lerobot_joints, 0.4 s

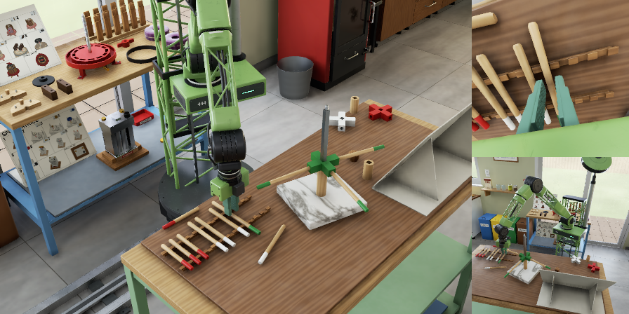R joints 16 45 95 0 40 143, 877 -239 853, 0 0 -100, -35 94 0, 18. Torso joints 588. Base. Camera 2073 -717 1972, -75 31 -58, 41 91 -4
{"j1.pos": 16.4, "j2.pos": 45.3, "j3.pos": 95.2, "j4.pos": 0.1, "j5.pos": 39.5, "j6.pos": 143.3, "grip.pos": 17, "t1.pos": 587.7, "forward.pos": 0.0, "left.pos": 0.0, "turn_left.pos": 0.0}

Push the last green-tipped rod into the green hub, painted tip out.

{"j1.pos": 16.3, "j2.pos": 46.4, "j3.pos": 95.6, "j4.pos": 0.1, "j5.pos": 38.0, "j6.pos": 143.4, "grip.pos": 17, "t1.pos": 587.8, "forward.pos": 0.1, "left.pos": 0.0, "turn_left.pos": 0.0}
